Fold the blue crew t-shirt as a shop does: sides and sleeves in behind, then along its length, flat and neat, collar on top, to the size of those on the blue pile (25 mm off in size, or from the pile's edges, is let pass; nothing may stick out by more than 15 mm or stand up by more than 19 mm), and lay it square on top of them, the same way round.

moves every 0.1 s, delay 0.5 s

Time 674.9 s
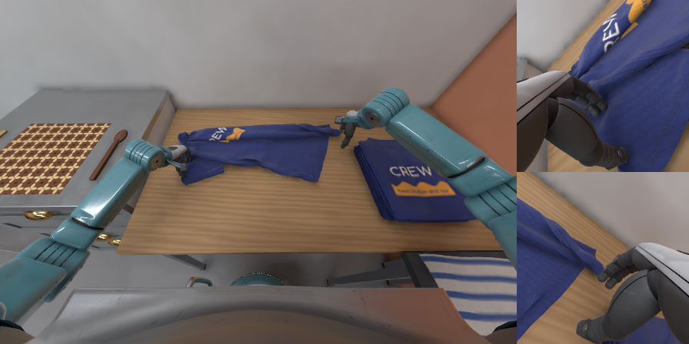C555 R575609364500600501526499596061t515509624i521585626m504584626e608568279 L429634348500600501499501400059t515490625i521416625m505415626e396594257 E500555

L496502477
L496502477
L496502477t500502500
L497502477
L497502478m500500501
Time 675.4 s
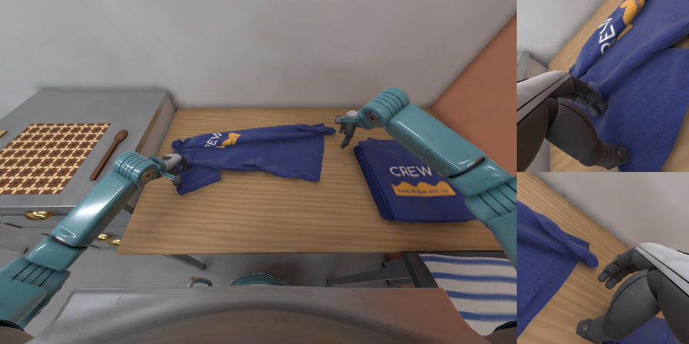C555 R575609364500600501526499596061t515509624i521585626m504584626e608568279 L427634337500600500500500400059t515490624i521416625m505415625e391593248 E500555

L497502479i501500501
L497502480m500500501
L497502480t499501501
L497502481i500501500
L497502483m501501500
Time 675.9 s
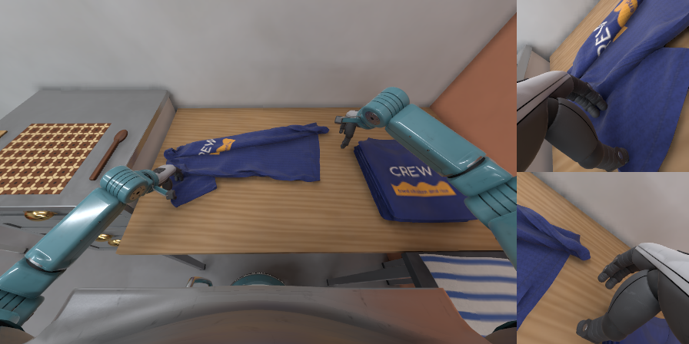C555 R575609364500600501526499596061t515509624i521585626m504584626e608568279 L426634326500600500500500400060t515491624i521416625m504417625e386591238 E500555

L497502484i499499500
L498502485t500495500i499501500m500502500
L498502487t500490499i500505499m500504499
L498502489t501485498i500509499m500506499
L498502493t500490498i500509499m500506499
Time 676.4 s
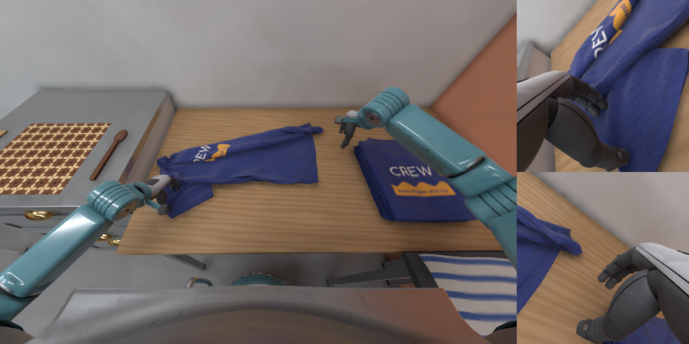C555 R575609364500600501526499596061t515509624i521585626m504584626e608568279 L424634316500600501500501400060t515491625i522415626m504415626e383588230 E500555

Lm500506500
Lt499500500m500505500
Lt499502501
hold
Lt500502501m500502501
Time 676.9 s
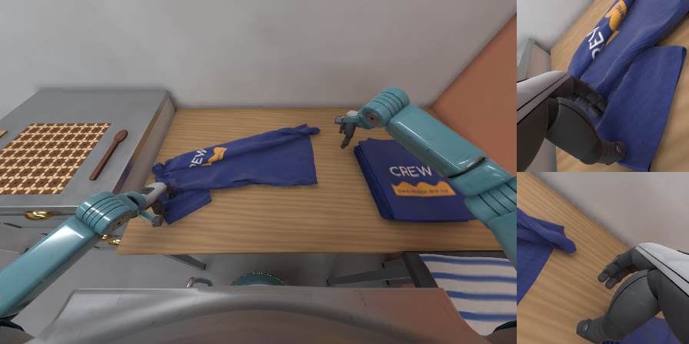C555 R575609364500600501526499596061t515509624i521585626m504584626e608568279 L423634310500600500500500400043t516479624i521421625m504420625e381585225 E500555

Li500501501
hold
R497501500 Lm500502500
R492504499500498500500 Li500501500
R487506498500497500500
R484508498500496500500
R482508498500496500500
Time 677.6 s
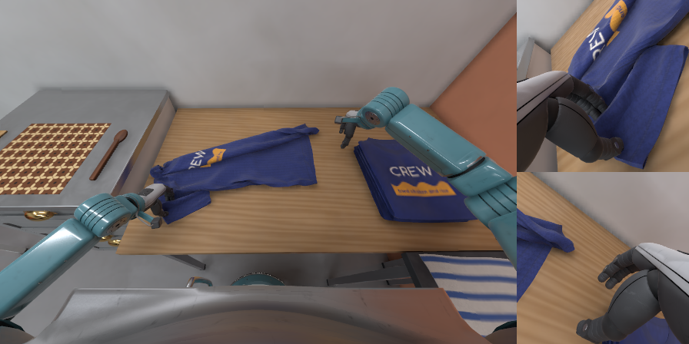C555 R575609364500600501526499596061t515509624i521585626m504584626e608568279 L423634310500600500500500400037t516478624i521425625m504426625e381585225 E500555

R480509498500496500500
R478510498500495500500
R477511497500495500500
R476512497500495500500
R475512497500494500500
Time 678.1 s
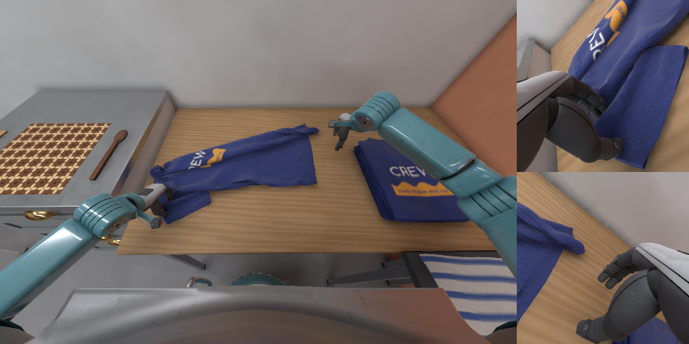C555 R569612363500600501521499598061t515509624i521585626m504584626e606570279 L423634310500600500500500400037t516478624i521425626m504427625e381585225 E500555

R476512497499494501500
R477512498499495500500
R479514498500495500500
R483515498500496500500
R488516498
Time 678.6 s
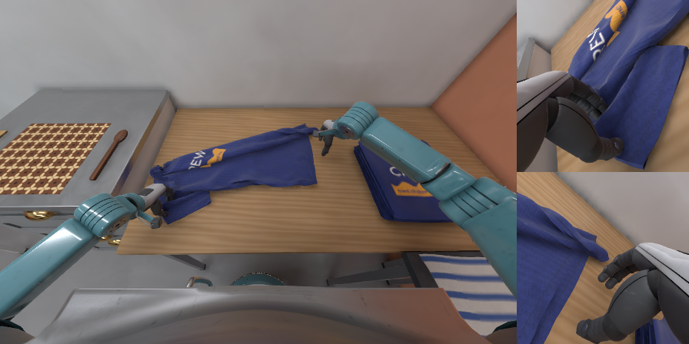C555 R556618362500600501512499599061t515509624i521585626m504584626e601574281 L423634310500600500500500400037t516478624i521425626m504427625e381585225 E500555

R491517499e494504500
R494517499
R496516500
R497513500
R498506500
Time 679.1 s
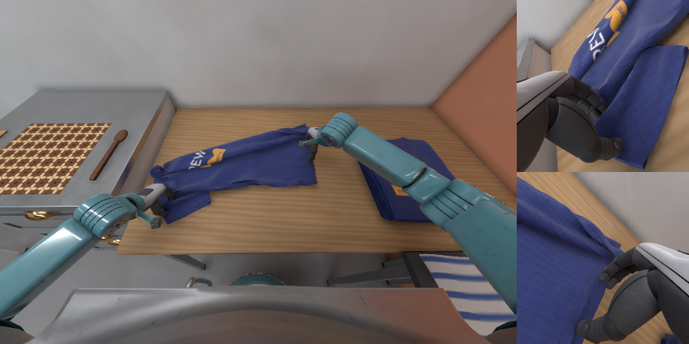C555 R546625361500600500504500600061t515509624i521585626m504584626e595578282 L423634310500600500500500400037t516478624i521425625m504427625e381585225 E500555

hold
hold
R501500500
R500502500
R500503500
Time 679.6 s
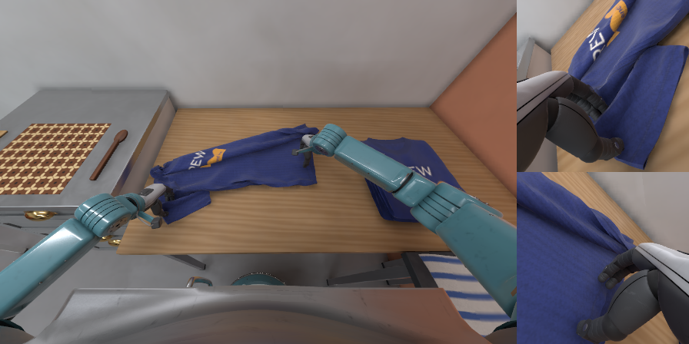C555 R544632361500600500505500600061t515509624i521585626m504584626e593581282 L423634310500600500500500400037t516478624i521425625m504427625e381585225 E500555

R500503500
R500503500
R500503500
R500503500
R500503500
R500503500
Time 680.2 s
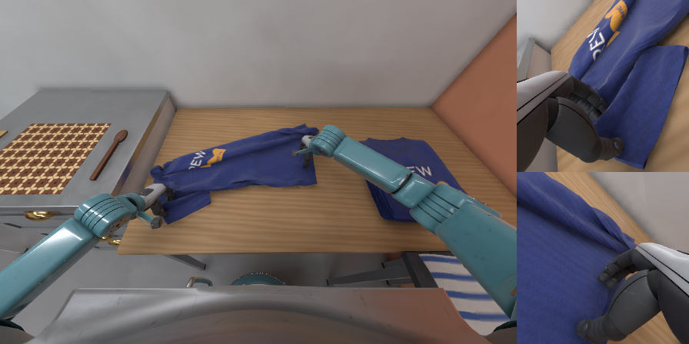C555 R544633361500600500505500600061t515509624i521585626m504584626e593581282 L423634310500600500500500400037t516478624i521425625m504427625e381585225 E500555

R500504500
R500505500
R500500500t500501501m500501500 L500500500500500500500
hold
hold
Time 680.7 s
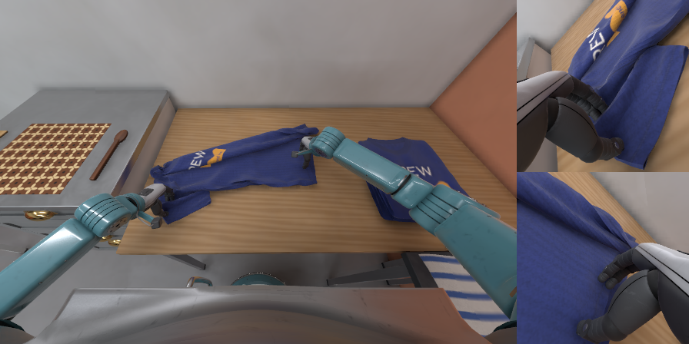C555 R544634361500600500505500600061t515509624i521585626m504584625e592581282 L423634310500600500500500400037t516478624i521425625m504427625e381585225 E500555

hold
Rm500501500
Lm500501500
hold
R500502499 L500502500i500501500
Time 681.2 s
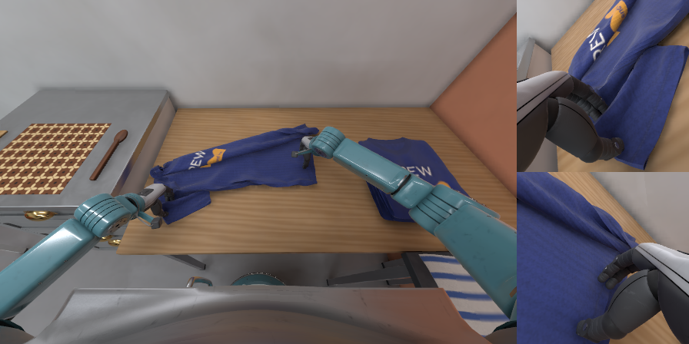C555 R544634361500600500505500600060t515509625i521585626m504584625e592581282 L423634310500600500500500400037t516478624i521425625m504428625e381585225 E500555

Rt499500499i501500499 L500503500
R500503500 L500504500
Ri501499500
R500504500i500500501
hold
Rm499501501
hold
Rt500501501
Rm500501501
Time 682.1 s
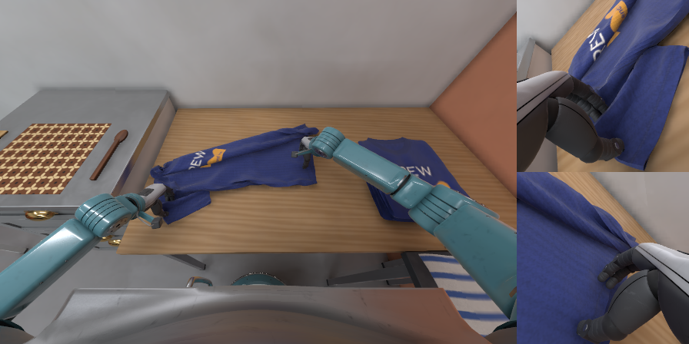C555 R544634361500600500505500600060t515509624i521584626m504584625e592581282 L423634310500600501500501400036t516478624i521426625m504428625e381585225 E500555

hold
Rt500501500i500500499
hold
Rt500504500i500496500m500495500 Lt500492499i500506499m500503500
Rt500505500i500494500 Lt501479495i500514497m500507498
Rm500495500 Lt503467489i499522494m500511496
Rt500505500i500495500m500495500 Lt503469487i499521493m500512496
Ri500495500m500495500 L500502500t502480491i500515495m500510498
Rt500504500i500495500m500495500 L500502500i500514495m500507499
R500504499t500505500i500495500m500495500 L500503500t502482492i499516495m500507499
Ri500496500m500495500 L500504500t502481491i499517494m500508498
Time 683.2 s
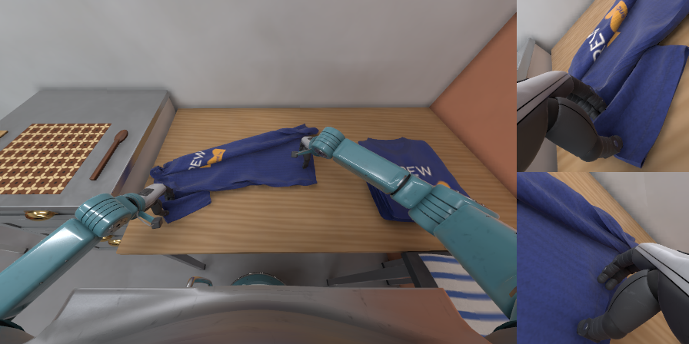C555 R544634361500600500505500600055t515510625i521580625m504581625e592581282 L423635310500600501500501400016t516465622i521435624m504433624e381586225 E500555

Rt500505500i500496500m500495500 Lt502480490i499518493m501508497
Rt500505500i500496500m500495500 Lt503478489i500519492m501509497
Rt501505500i500496500m500495500
Rt501506500i500496500m500495500 L500504500i499520492
Rt501506500i500496500m500495500 Lt501477488m500509496
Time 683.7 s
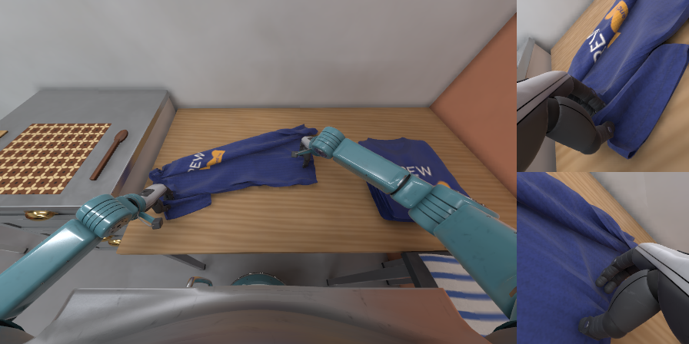C555 R544634361500600500505500600045t515514625i521573625m504574625e592581282 L423635310500600501500501400000t517455619i520441623m504442623e381586225 E500555

Rt500506500i500496500m500495500 L500504499i497520492
Rt500507500i500496500m500495500 Lt502476488i498521491m500509496
Rt500507499i500496500m500495500
Rt500508499i500495500m500495500
Rt500507500i500495500m500495500 Lt503475487i501522491m501509496
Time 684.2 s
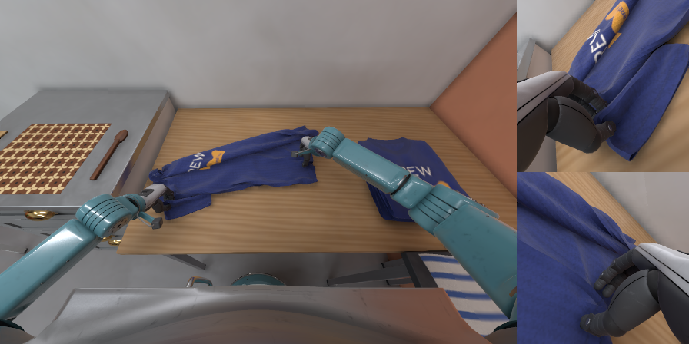C555 R544634361500600500505500600034t515518625i521567625m504567625e592581282 L423635310500600501500501400000t518456620i522441624m505444623e381586225 E500555

Ri500495500m500495500 L498504500
Rt500505500i500495500m500495500 Lm501510496
Rt501507500i500495500m500495500 L501504499t501474486
Rt501508500i500495500m500495500 Lm500510495
Rt501508500i500495500m500495500
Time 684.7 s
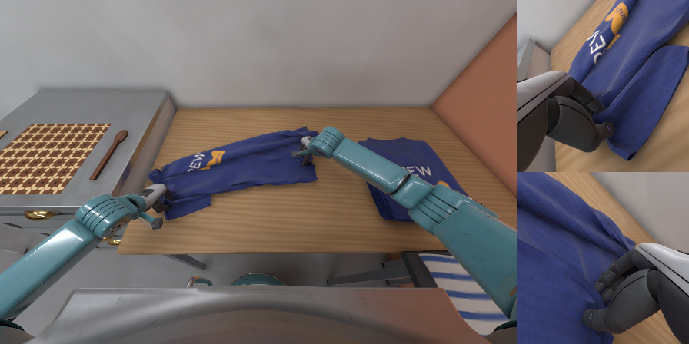C555 R544634361500600500504500600020t515525624i521561625m504559625e592581282 L423635310500600501500501400000t516455621i518441624m504445624e381586225 E500555

Rt501508499i500494499m500494499 Li494521491
R501504500t500503499i500494499m500494500
Rt501512497i499494498m500497499 Lt502473486i496522490
Rt503526491i498485494m501493496 Li499523489m502510495
Rt505539482i497477488m501489493
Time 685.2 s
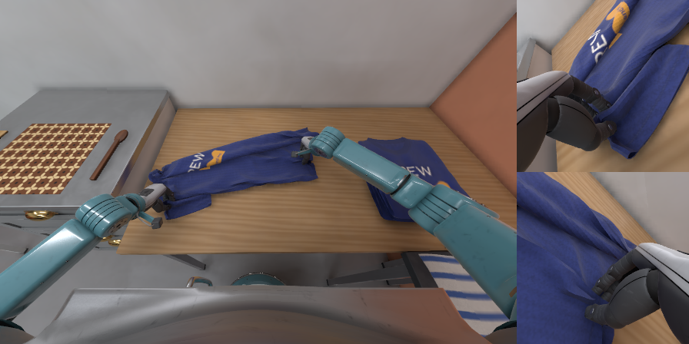C555 R544634361500600500504500600007t515531625i521554626m504553626e592581282 L423635310500600501500501400000t519455621i526443624m504446624e381586225 E500555

Rt506541479i498475486m501487492 Lt504473485i500524489
L499504500
Rt505541480
hold
hold
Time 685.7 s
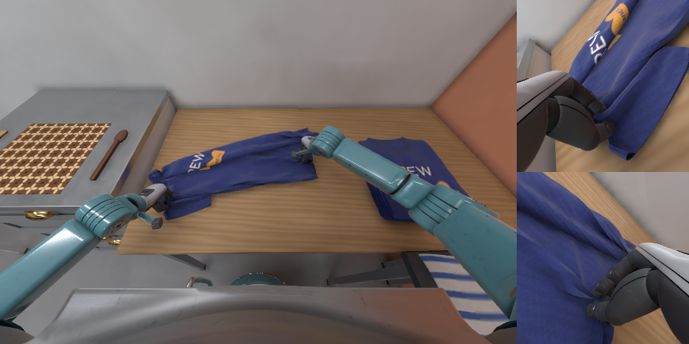C555 R544634361500600500504500600001t514533625i519550625m504549626e592581282 L423634310500600501500501400000t516455621i520442625m503446624e381586225 E500555

R500505500
hold
hold
R500504500
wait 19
R502499499500499500500 L501499502
R504493499501499500500 L502494505500500500500
R506488500 L502488508
R506484500502499500500 L502485508501500500500
R506483500502499500500 L502483508502500500500
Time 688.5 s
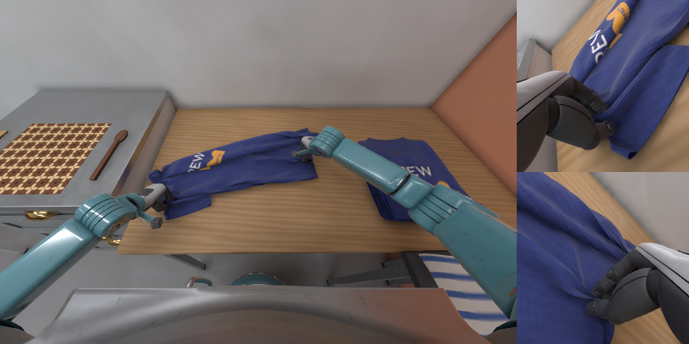C555 R544634361500600500505500600001t515534625i522550625m506550626e592581282 L423634310500600501500501400000t517455622i522442625m504446624e381585225 E500555

R507482500502499500500 L502483508
R507481500 L503482509502500500500
R508479500502499500500 L503480510
R508478500502499500500 L503479511502500500500
R508478499502499500500 L503479512
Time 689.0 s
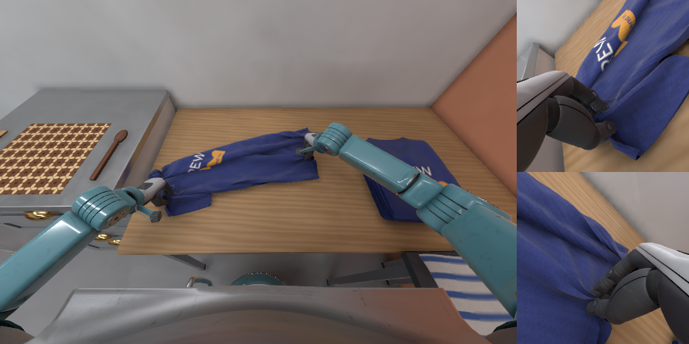C555 R547628361500600503503497600001t515534625i522550625m506551626e596579281 L424628314500600502500502400000t517455622i522442625m504446624e381586228 E500555

R508476499502499500500 L503478512502501500500
R508475499503499500500 L503476513503501500500
R508473499504499500500e512488498 L503475514504500500500
R508472499505499500500e513488497 L504475516504500500500
R508472499505500500500e511489497 L504475517505500500500
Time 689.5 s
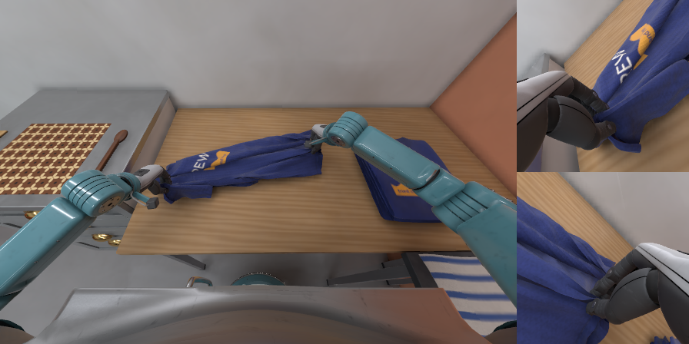C555 R551617361500600506501494600001t515535625i522550626m506551626e601575280 L425618319500600505500505400000t517455622i522442625m504446624e381585235 E500555

R508471499506500500500 L504474517505500500500
R508470498506500500500 L504473517506500500500
R508470498506500500500m499485491 L504473518506500500500
R508470499507500500500 L504474518506500500500
R507470499507500500500 L504474518505500500500
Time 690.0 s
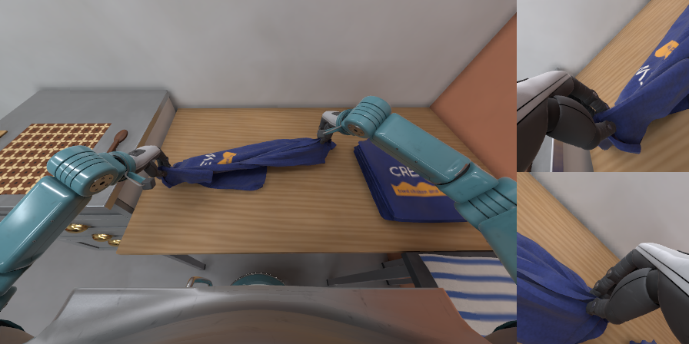C555 R555602360500599514500486599001t515535625i522550626m506551626e607570278 L427604327500599512499512401000t517455622i522442625m504446624e382585245 E500555

R507470498506500500500 L504473518505500500500
R507470498506500500500i496474486 L504473518506500500500
R508470499506500500500 L504474517506500500500
R507471499506500500500 L504475517506500500500
R507472499506500500500 L504475517505500500500
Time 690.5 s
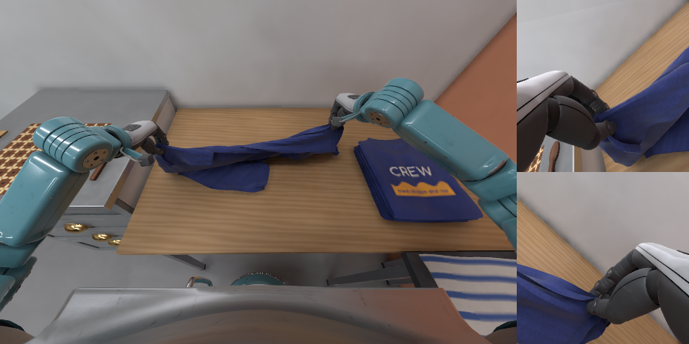C555 R559586360500597526500474597001t515535625i522551626m504551626e612565276 L429590337500597522499522403000t517455622i522442625m504446624e385584256 E500555

R507473498506500500500e508488496 L504476516505500500500
R507474498506500500500 L504477515505500500500
R506475499505500500500 L503478515505500500500
R506476499505500500500 L503479514505500500500
R506477499505500500500 L503480514505500500500
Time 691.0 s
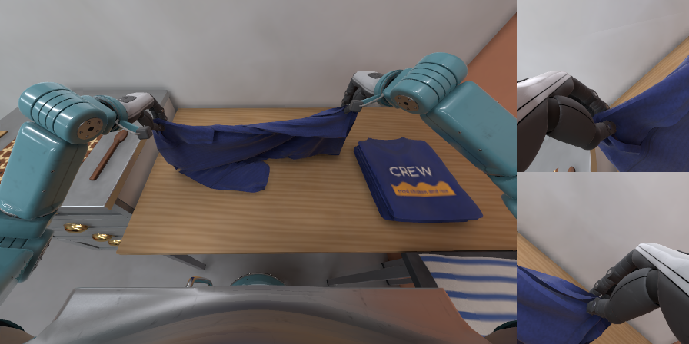C555 R563570360500593536500464593000t515535625i522551626m504551626e616560275 L432576347500595532499532405000t517455622i522442625m504446624e389581267 E500555

R506478499505499500500 L503481513504500500500
R505480499505499500500 L503482512504500500500
R505482499504500500500t505539480 L502483511504500500500
R504483499503500500500 L502484510503500500500
R504483499503500500500 L502486509503500500500
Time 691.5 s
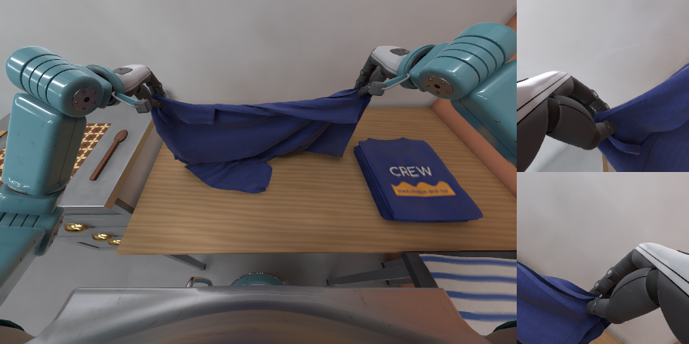C555 R566557359500589545500455589000t515536625i522551626m504551626e618556273 L433565355500592540499540408000t517455622i522442625m504446624e392577275 E500555

R504485499503500500500 L502488508503500500500
L501492505
R501497500501500500500
hold
L500500500
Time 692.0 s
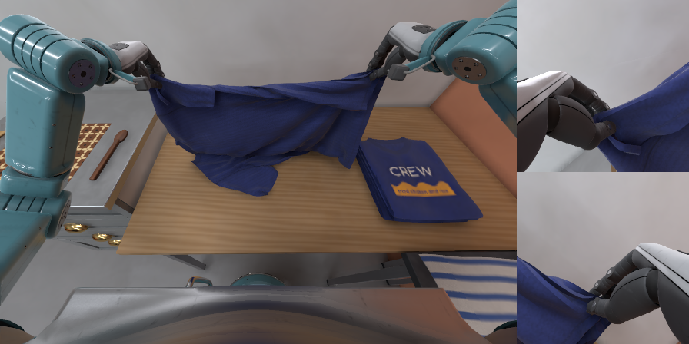C555 R569547359500586552500448586000t515536625i522551626m504551626e620553272 L435556361500589545499545411000t517455622i522442625m504446624e395574281 E500555

hold
hold
hold
hold
hold
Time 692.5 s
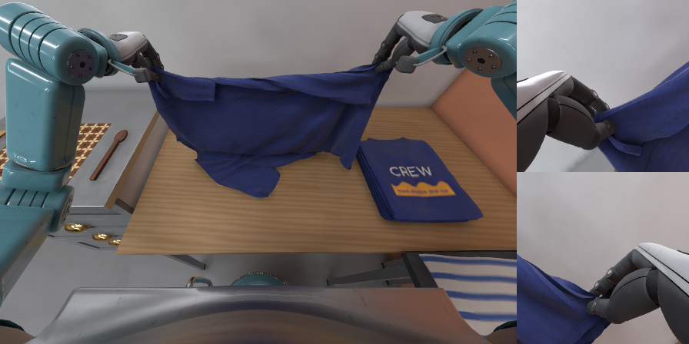C555 R569545359500585553500447585000t515536625i522551626m504551626e620552272 L435554362500589546499546411000t517455622i522442625m504446624e396573283 E500555

hold
R500500500
hold
hold
hold
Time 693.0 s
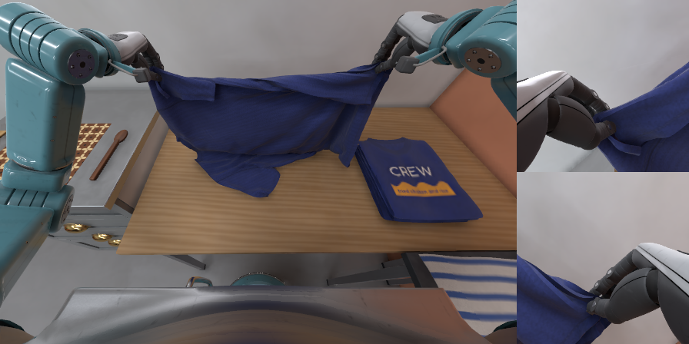C555 R569545359500585553500447585000t515536625i522551626m504551626e620552272 L435554362500589546499546411000t517455622i522442625m504446624e396573283 E500555

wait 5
R501504498499500500500 L501505496499500500500
R502509496498500500500 L502509492498500500500
R502512495498500500500 L502512490498500500500
R502512495498500500500 L502513490498501500500
R502513495497500500500 L502514489497501500500
R502514495497500500500 L502514489497500500500
R502515494497500500500 L502516488497500500500
R503516493497500500500 L503517487496501501500
R503517493496500500500 L503518485496501501500
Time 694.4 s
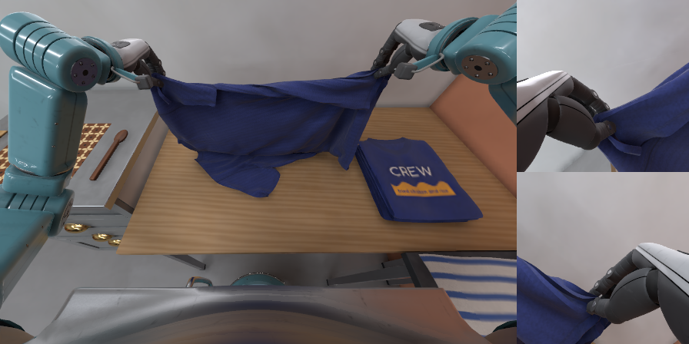C555 R570549357500586551500449586000t515536625i522551626m504551626e621553270 L436558359500590544499544410000t517455622i522442625m504446624e395575280 E500555

R503518493496500500500 L503519485496501500500
R503518493496500500500e504499492 L503520485496501500500
R503519493496500500500e505498491 L503520484496501500500
R503520492496500500500 L504521483496501500500
R503521492495501500500 L504522483495501500500
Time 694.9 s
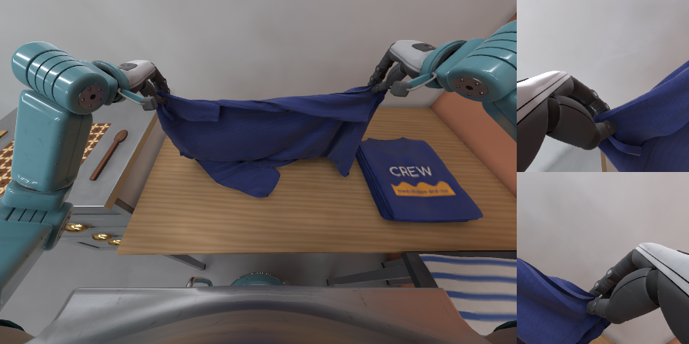C555 R571557354500589546500454589000t515536625i522551626m504551626e623554266 L437566352500592539497539408000t517455622i522442625m504446624e393579275 E500555

R503521492495500500500 L504522482495501501500
R504522492495500500500 L503523482495501501500e494504485
R504522491495500500500 L504523482495501500500
R504522491495500500500 L504523482495501500500
R504522492495500500500 L504523482495501501500
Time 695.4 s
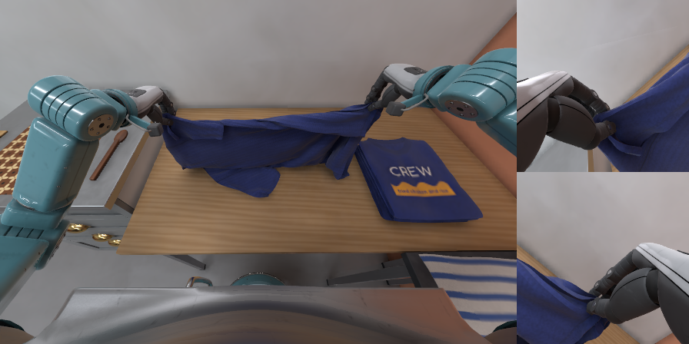C555 R573568350500592539500461592000t515536625i522551626m504551626e625555262 L439577343501595532496532405000t517455622i522442625m504446624e392584268 E500555

R503522492495500500500 L504524482495501501500
R503522492495500500500 L504523482495501500500
R503521492496500500500 L504523483496501500500
R504521493496500500500 L504523484496501500500
R504521494495500500500 L504523485495502500500
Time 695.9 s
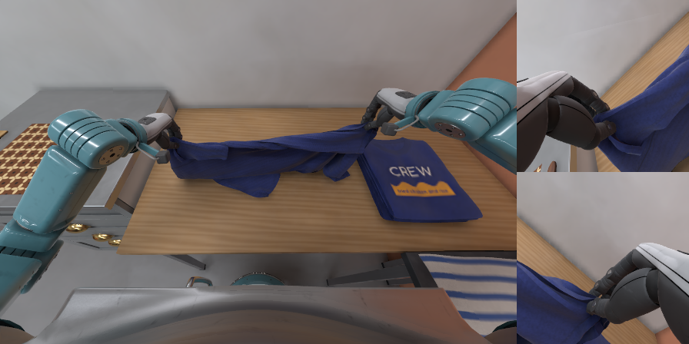C555 R575579345500595531500469595000t515535625i522551626m504551626e627555257 L441590334500597524494524403000t517455622i522442625m504446624e389587260 E500555

R503520496495500500500 L503523487495502500500
R503519497496500500500 L503524489496502501500
R502518499497500500500 L504523491496502501500
R503517500497500500500 L504522492496502500500
R502517501496500500500 L503522493496503500500
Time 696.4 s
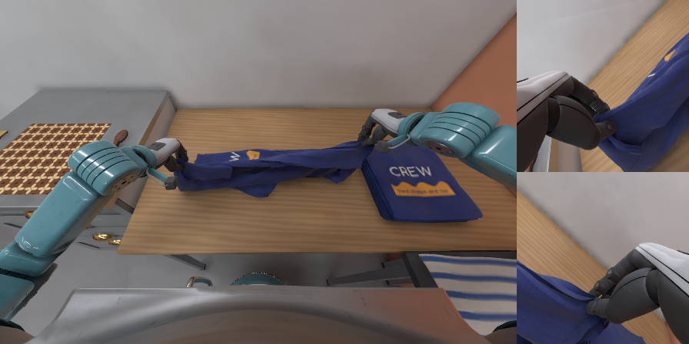C555 R576591341500597523500477597000t515535625i522551626m504551626e628556254 L443602324500599516492516402000t517455622i522442625m504446624e388590251 E500555

R502515502496500500500m501485492 L503521494496503500500
R502514502497500500500 L503520495496502500500
R502514501498500500500 L503518496497502500500
R502513501498500500500 L503517496498502500500
R502511501498500500500 L502516495497501500500
